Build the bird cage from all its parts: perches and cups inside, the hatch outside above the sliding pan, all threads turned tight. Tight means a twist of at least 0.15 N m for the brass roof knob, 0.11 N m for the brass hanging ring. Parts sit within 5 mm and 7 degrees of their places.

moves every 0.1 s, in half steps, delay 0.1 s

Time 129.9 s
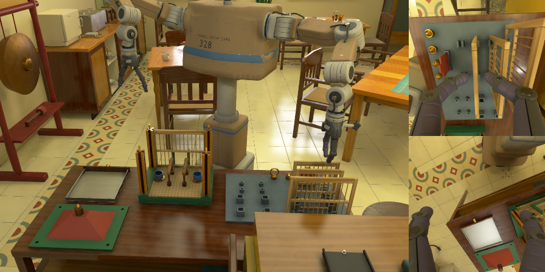C528 R419630620500600501587500450126t500426646i500574647e401537666 L608659514500600500495500400022t500519646i500481646e626564559

hold
L498496504
hold
hold
L498512504498502501500
L498526504
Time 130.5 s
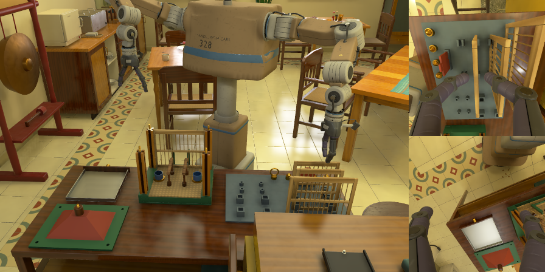C528 R418630620500600501587500450126t500426646i500574647e401537666 L607659514500600500495500400022t500519646i500481646e626564559

L499530503
L499524503e490518492
L500512504e496516498
hold
hold
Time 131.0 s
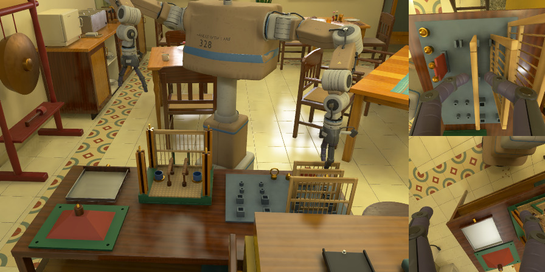C528 R418630620500600501587500450126t500426646i500574647e401537666 L607666514500600500494500400022t500519646i500481646e625568558

L498496504t500494500i500504501
hold
Lt500494500i500505500
L499496503t500494500i500506500
Lt500494500i500506500
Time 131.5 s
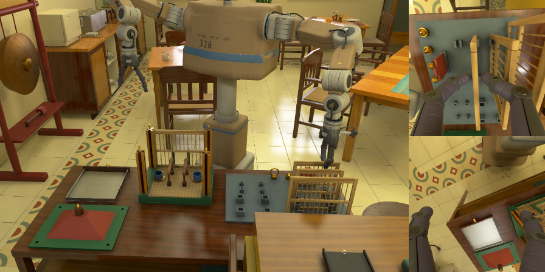C528 R418630620500600501587500450126t500426646i500574647e401537666 L607666514500600500494500400012t500513646i500484647e625568558

Lt500494500i500506500
Lt500496498i500506497
Lt500489494i500518491
Lt500482489i500528484
Lt500479488i500531482
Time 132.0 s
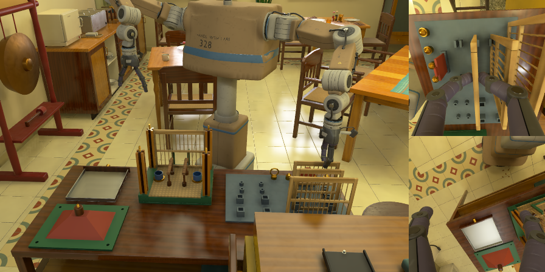C528 R418630620500600501587500450126t500426646i500574647e401537666 L607666514499600500494500400003t500509646i500489647e625568558

hold
hold
L499468503
L498438504
L484416505
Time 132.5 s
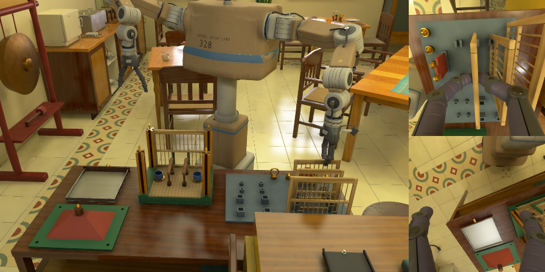C528 R418630620500600501587500450126t500426646i500574647e401537666 L607662514499600500494500400002t500507645i500489646e626567558

L468408506
L448406507
L432414508e462454481
L423418508e452440480
L423418508e447436484
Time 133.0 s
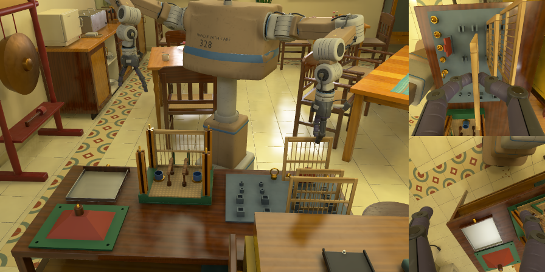C528 R418630620500600501587500450126t500426646i500574647e401537666 L595640515500600499494499400001t500507645i500489646e625558558

L425418509e442434487
L427420508e438434492
L423418508e431432496
L422422511501498502500e431440499
L421430517501488502500e431446503
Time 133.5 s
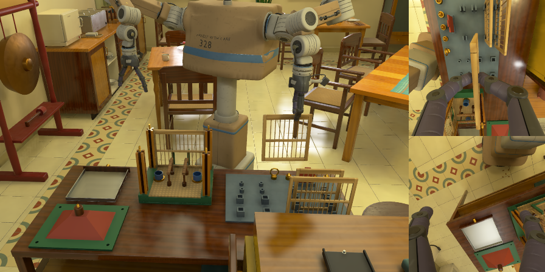C528 R418630620500600501587500450126t500426646i500574647e401537666 L574618516500600499494499400001t500507645i500489646e611540556

L421444524501476502500e433452507
L431466529500470500500e448466507
L442482532501464502500e461484501
L449490532501462502500
L449492532501462502500e468494499
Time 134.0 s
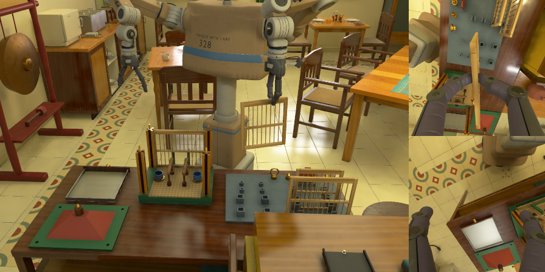C528 R418630621500600501587500450126t500426646i500574647e401537666 L555608522500600499520500402001t500507645i500489646e597529558

L451494531499464503500e468488501
L451492531499464503500e468492501
L449492532501462502500e467498500
L449492532501462502500e462500500
L451492531499464503500e461492506
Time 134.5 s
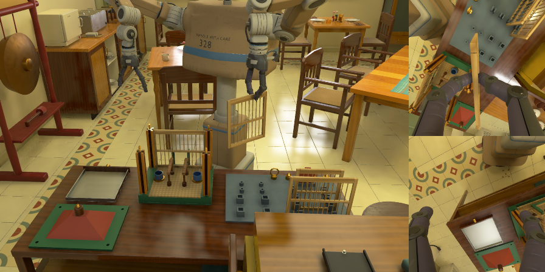C528 R418630621500600501587500450126t500426646i500574647e401537666 L541607530499600499552500415001t500507645i500489646e589527558

L452492533501462502500e459490507
L452490533501462502500e458494505
L451492531499462503500e457500503
L451494531499462503500e456494509
L451492531501462502500e454492513
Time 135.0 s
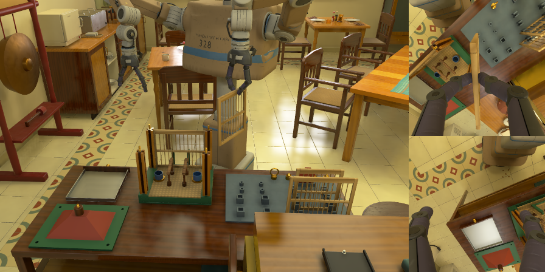C528 R418630621500600501587500450126t500426646i500574647e401537666 L527605538498600498579500438001t500507645i500489646e579525560

L451492531501462502500
L451492531499462503500
L450494526499464503500
L450498522501464502500e448498519
L450502518501464502500e445500521
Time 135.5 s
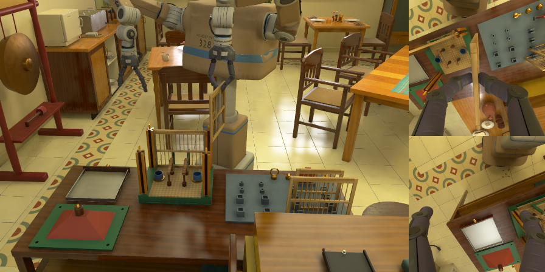C528 R418630621500600501587500450126t500426646i500574647e401537666 L513604545498600498595501469001t500507645i500489646e568524563

L453504511499466503500
L462508507499472503500
L476504503499482503500
L491500501501490502500
hold
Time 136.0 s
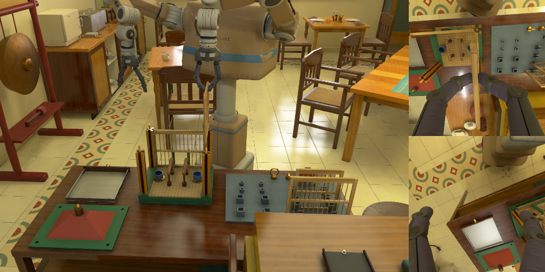C528 R418630621500600501587500450126t500426646i500574647e401537666 L501606547498600497600502493001t500507645i500489646e556526566

L506498501498500501500
hold
L504498502
hold
hold
L506498501
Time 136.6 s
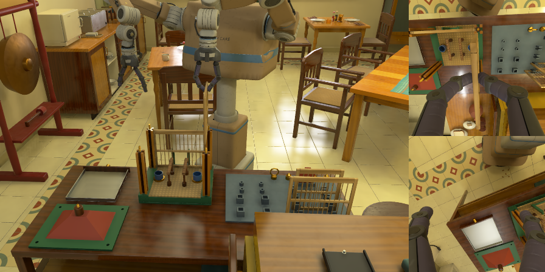C528 R418630621500600501587500450126t500426646i500574647e401537666 L501606547497600497600503494001t500507645i500489646e556526566

L509500499
hold
hold
hold
L507508503
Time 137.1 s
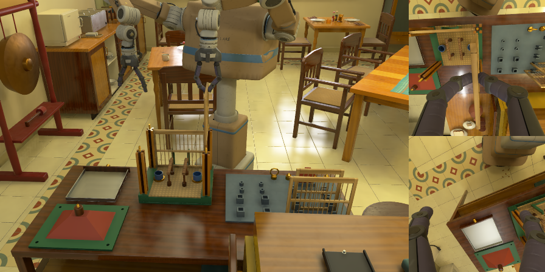C528 R418630621500600501587500450126t500426646i500574647e401537666 L502606546497600497600503494001t500507645i500489646e556526566

L509520504
L508524502
L506522501
L504512502
hold
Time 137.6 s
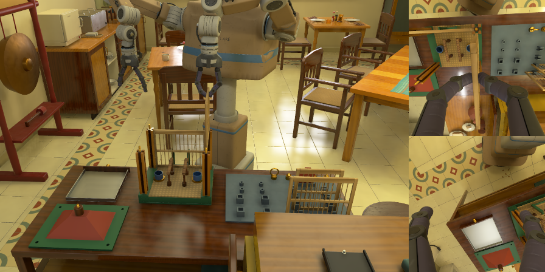C528 R418630621500600501587500450126t500426646i500574647e401537666 L503612546497600497600502494001t500507645i500489646e557529564

hold
hold
L504498502t500481490i500531482
L504500502
L502502503
L502504503
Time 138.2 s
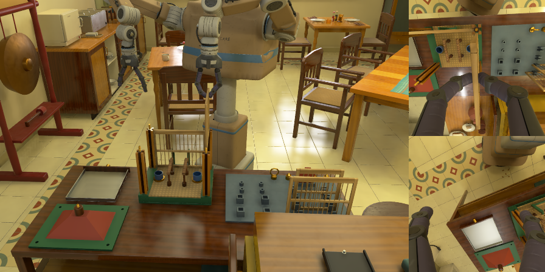C528 R418630621500600501587500450126t500426646i500574647e401537666 L503612547497600497600502494001t500507645i500489646e557529563

L504508502
L504510502
L506508501
hold
hold
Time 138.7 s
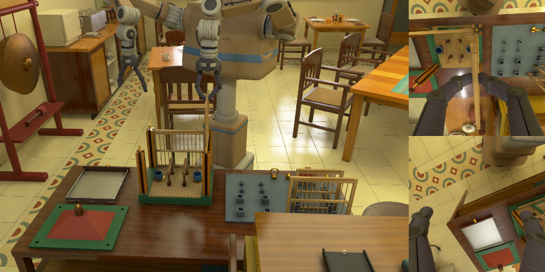C528 R418630621500600501587500450126t500426646i500574647e401537666 L502615547497600497600502494001t500507645i500489646e557531562

L504498502
hold
L504502502
L503522501
L503546501
L504564502
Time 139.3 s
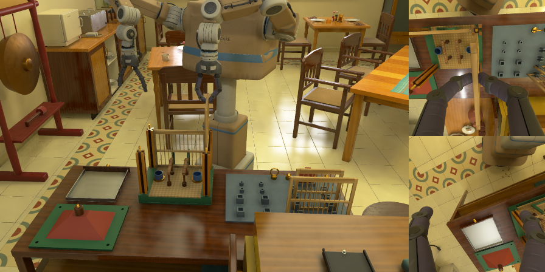C528 R418630621500600501587500450126t500426646i500574647e401537666 L502618547497600497600502494001t500507645i500489646e557532562

L506572501
L506572501e485540488
L504572502
L502574503
L504574502
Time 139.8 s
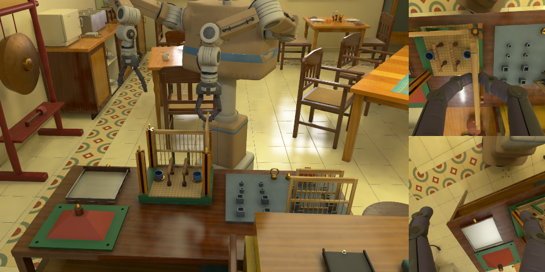C528 R418630621500600501587500450126t500426646i500574647e401537666 L502639547498600497600502494001t500507645i500489646e554543558

L504570502
L506566501
L503550501498500501500
L504532502
L504518502
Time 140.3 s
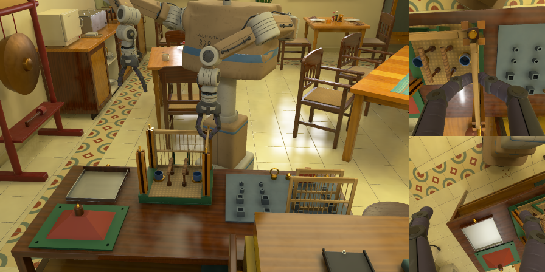C528 R418630621500600501587500450126t500426646i500574647e401537666 L502656547498600497600502494001t500507645i500489646e551556556

L504512502
hold
hold
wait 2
L503498501t500486493i500524487
Lt500495498i500509497
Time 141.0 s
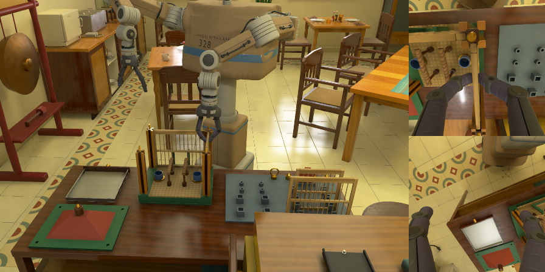C528 R418630621500600501587500450126t500426646i500574647e401537666 L502658547497600497600502494002t500508645i500489646e550558555

Lt500501500i500499500
Lt500503500i500497500
Lt500505500i500495500
Lt500511500i500492500
Lt500509500i500494500
Lt500505500i500497500
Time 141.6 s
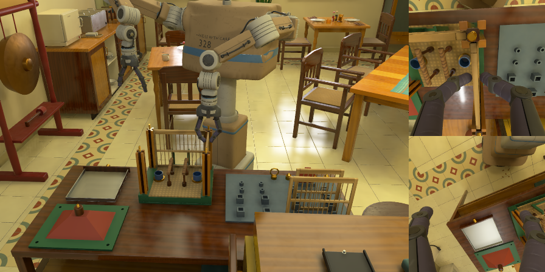C528 R418630621500600501587500450126t500426646i500574647e401537666 L502658547497600497600502494014t500515646i500484647e550558555

hold
hold
L504468502
L506438498500502500500
L516422485500508500500e517444504
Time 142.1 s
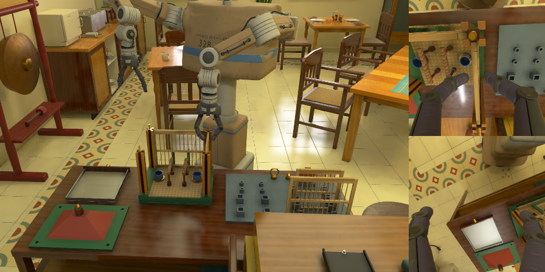C528 R418630621500600501587500450126t500426646i500574647e401537666 L502654547497600496600502493022t500520646i500481647e551557555

L530424469502514499500
L548452449501524497500
L564482429499534498500e545498481
L569496421500538500500e547516477
L571500418500538500500e546524478
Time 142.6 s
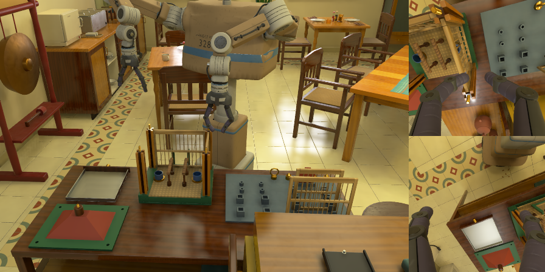C528 R418630621500600501587500450126t500426646i500574647e401537666 L513642534497600497596502472022t500520646i500481647e561546554

L573500424499538498500e539522483
L574500430499540498500e535524485
L581504442499540498500e541524486
L588510452499540498500e545520488
L593514468499538498500e553516490
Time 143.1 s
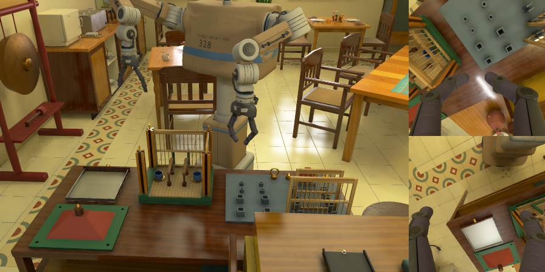C528 R418630621500600501587500450126t500426646i500574647e401537666 L533643515497600498580501440022t500520646i500481647e574552549

L599518478499538498500e564516493
L603520483499540498500e568522495
L601520484499540498500e561522499
L599520485499538498500e558526502
L602520486499538498500
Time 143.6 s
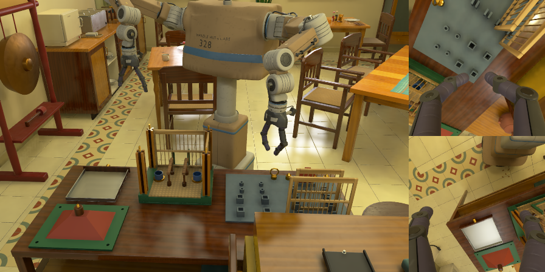C528 R418630621500600501587500450126t500426646i500574647e401537666 L560649508497600499553501415022t500520646i500481647e592556547

L599518485499538498500e546522506
L600520487499538498500
L599518485499538498500
L600518487498540497500e529522508
L596518491500538496500e522526505
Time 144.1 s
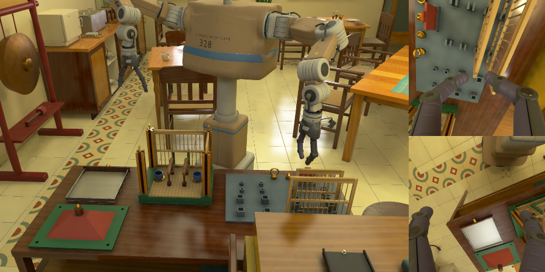C528 R418630620500600501587500450126t500426646i500574647e401537666 L587655503498600500521500402022t500520646i500481647e607561550

L594516495501536497500e518526505
L572510497499528498500e514520503
L549506500499520498500
L525502503
L507498503
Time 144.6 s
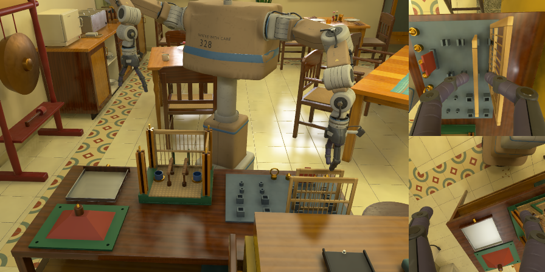C528 R419630620500600501587500450126t500426646i500574647e401537666 L607659502500600500495500400022t500520646i500481647e613567552

hold
hold
hold
hold
L499496506
L495494508
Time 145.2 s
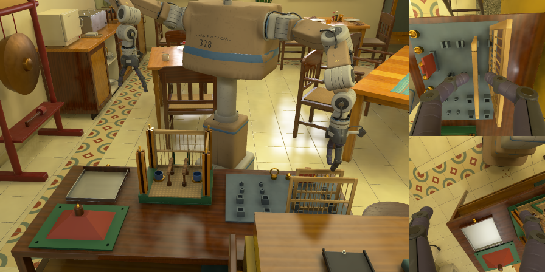C528 R419630620500600501587500450126t500426646i500574647e401537666 L607659501500600500495500400022t500520646i500481647e613567552

hold
L497496507500502500500
hold
L498496504
L498498504
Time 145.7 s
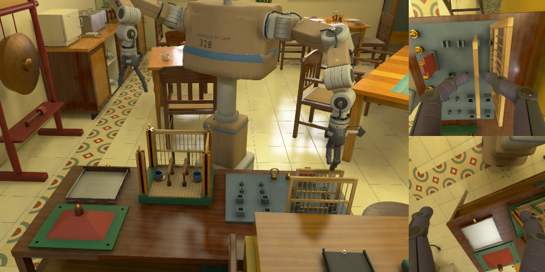C528 R418630620500600501587500450126t500426646i500574647e401537666 L607659502500600500494500400022t500520646i500481647e614567552

L496512505
L497526507
L497528507
L498524504
L499514503
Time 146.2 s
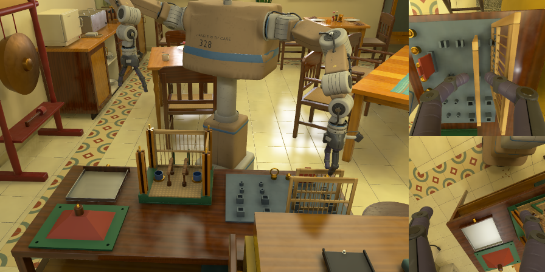C528 R418630620500600501587500450126t500426646i500574647e401537666 L606665502500600500494500400022t500520646i500481647e612569551

hold
L499496506
Lt500495500i500505500
hold
Lt500495500i500505500
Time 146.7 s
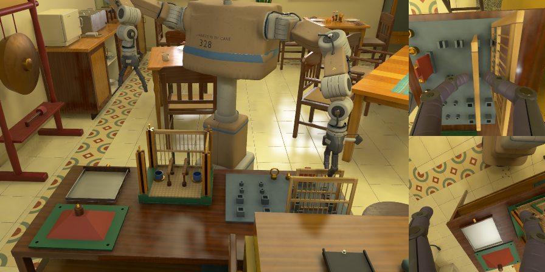C528 R418630620500600501587500450126t500426646i500574647e401537666 L606666502500600500494500400018t500517646i500483647e612571551

Lt500495500i500505500
Lt500495500i500505500
Lt500495500i500505500
Lt500495500i500506500
Lt500496498i500507497
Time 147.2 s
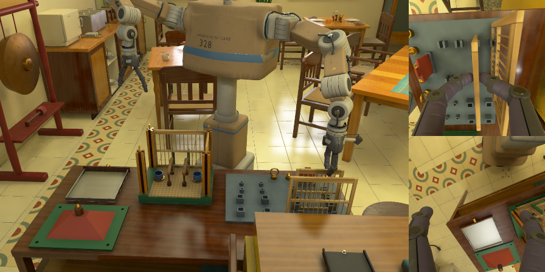C528 R418630620500600501587500450126t500426646i500574647e401537666 L606666502500600500494500400005t500510647i500489648e612571551

Lt500489494i500519490
Lt500482489i500529482
Lt500480489i500529482
Lt500480489i500529483
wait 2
L500466504
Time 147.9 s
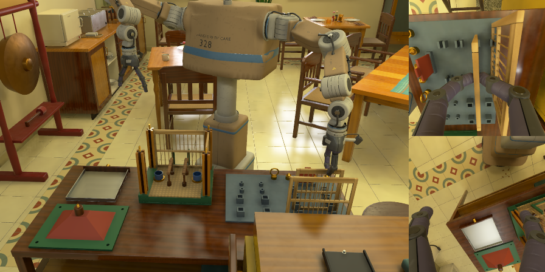C528 R418630620500600501587500450126t500426646i500574647e401537666 L606666502500600500494500400002t500509645i500491646e612571551

L498436504
L483414506
L465404508
L444404509
L427410508
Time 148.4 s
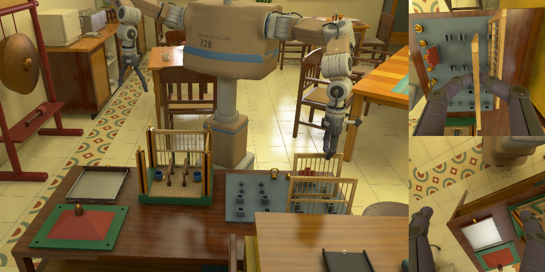C528 R419630620500600501587500450126t500426646i500574647e401537666 L601648502500600500494499400001t500509645i500491646e615562552

L420414508e455448493
L421418510e447440495
L424416510e440438498
L424416510501500502500e433442499
L420416512e428444503
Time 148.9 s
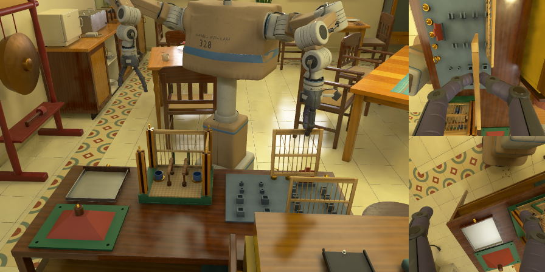C528 R418630620500600501587500450126t500426646i500574647e401537666 L580625503500600500494500400001t500509645i500491646e605547552

L421422514500494500500e424448507
L421436521500484500500e431456510
L423454532501472502500e444464512
L434472537501466502500e463476509
L446486539501464502500e475486506
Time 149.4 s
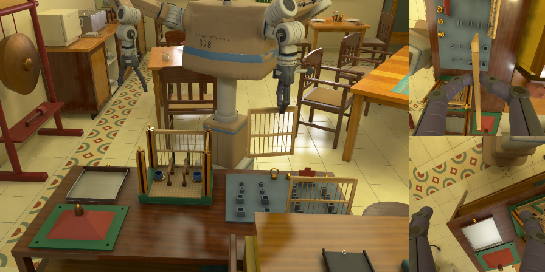C528 R418630620500600501587500450126t500426646i500574647e401537666 L559609508500600500509500400001t500509645i500491646e590534555

L451492538499462503500e482490505
L452496537501460502500e480492506
L451496538501460502500e476494503
L450494536501462502500e475498502
L452492537501462502500e473496505
